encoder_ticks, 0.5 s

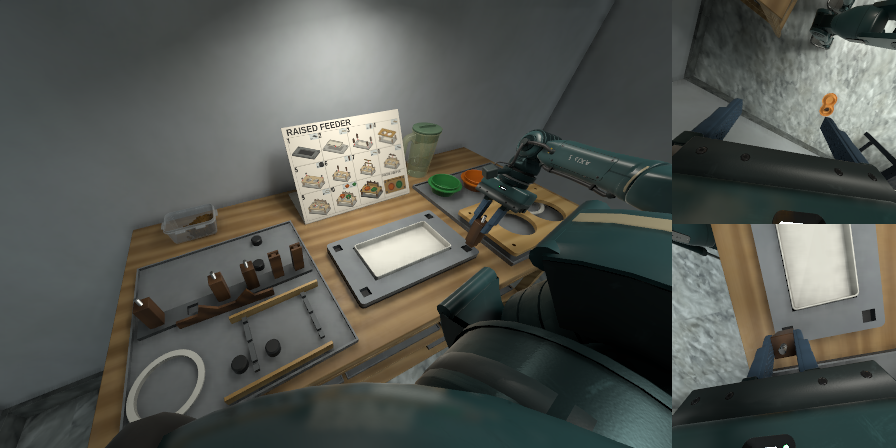R joints 106 102 -115 73 -72 88 -111, 265 -625 114, 5 34 -94, 98 -17 -1, 27. L joints 116 104 -86 133 106 -115 132, 237 409 283, 1 0 -100, -98 -18 -1, 110. Torso joints 406. Base. Head -35 42. Camera 98 -49 540, 61 -43 -67, -58 -82 0
3255,3212,744,2874,1231,3051,789,27,3373,3236,1064,3560,3252,737,3550,110,406,0,0,2048,1646,2526

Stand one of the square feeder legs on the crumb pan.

3278,3212,720,2877,1226,3045,793,0,3374,3234,1066,3559,3254,735,3551,110,405,0,0,2048,1646,2525
